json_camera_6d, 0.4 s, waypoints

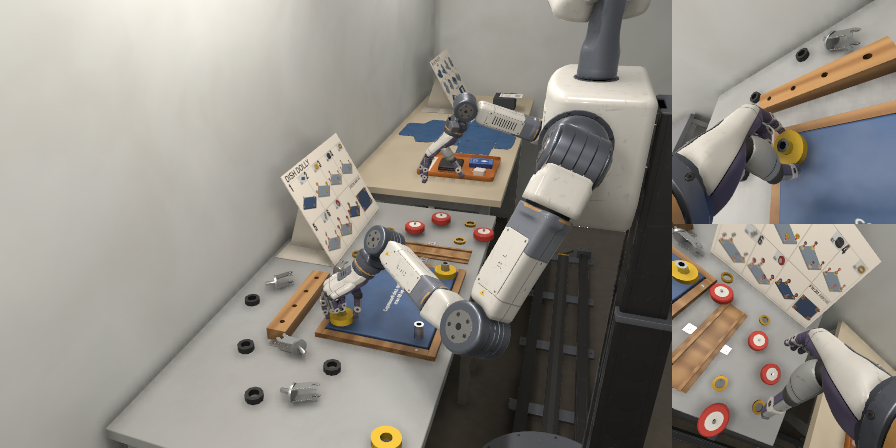R 327 -146 1770, 27 90 34, -89 10 44, 96, tips 15 -12 123, 21 106 124, 4 106 125, -13 107 122, -28 104 102. L 12 215 1385, 4 90 44, 100 -4 -2, 34, tips 15 -12 125, 15 -77 125, 6 -45 63, -10 -42 56, -22 -42 51. Base. Camera 847, -4 -90 -44
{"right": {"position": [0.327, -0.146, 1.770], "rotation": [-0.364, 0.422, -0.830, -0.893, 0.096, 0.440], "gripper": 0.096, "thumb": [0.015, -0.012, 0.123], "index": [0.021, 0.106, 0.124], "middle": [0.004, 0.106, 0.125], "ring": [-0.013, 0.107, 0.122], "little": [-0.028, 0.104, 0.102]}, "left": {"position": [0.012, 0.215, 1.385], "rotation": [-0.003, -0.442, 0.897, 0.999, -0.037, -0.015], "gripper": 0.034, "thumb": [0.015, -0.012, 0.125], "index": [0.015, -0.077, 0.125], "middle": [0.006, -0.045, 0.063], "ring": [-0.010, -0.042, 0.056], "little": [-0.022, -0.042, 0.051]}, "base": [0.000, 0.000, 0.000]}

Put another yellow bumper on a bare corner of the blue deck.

{"right": {"position": [0.327, -0.146, 1.770], "rotation": [-0.364, 0.422, -0.830, -0.893, 0.096, 0.440], "gripper": 0.096, "thumb": [0.015, -0.012, 0.123], "index": [0.021, 0.106, 0.124], "middle": [0.004, 0.106, 0.125], "ring": [-0.013, 0.107, 0.122], "little": [-0.028, 0.104, 0.102]}, "left": {"position": [0.012, 0.221, 1.388], "rotation": [-0.003, -0.442, 0.897, 0.999, -0.037, -0.015], "gripper": 0.019, "thumb": [0.016, -0.026, 0.123], "index": [0.017, -0.063, 0.123], "middle": [0.006, -0.045, 0.063], "ring": [-0.011, -0.042, 0.056], "little": [-0.022, -0.042, 0.051]}, "base": [0.000, 0.000, 0.000]}
